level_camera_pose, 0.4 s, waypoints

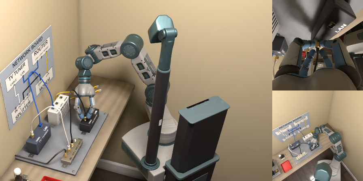R -168 1216 1363, 7 81 -58, 78 -41 -48, 28, tips 0 -23 157, 23 0 158, 0 23 158, -23 0 158. Base. Camera 1312, 4 61 79, 100 -7 0
R458804591507581442578459452028t500500500i500500500m500500500r500500500 B500500500

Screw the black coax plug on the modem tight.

R458805591524581447588459476028t500500499
